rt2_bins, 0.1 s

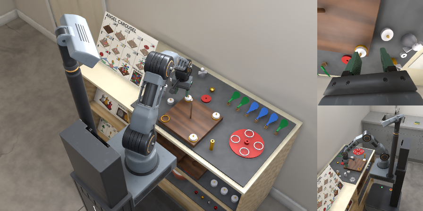R 497 145 97, -1 -1 -100, -38 93 -1, 50. Base. Camera -457 -639 1421, 46 46 -76, 69 -72 -2

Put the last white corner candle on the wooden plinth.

0 120 135 124 129 128 161 119 128 128 128
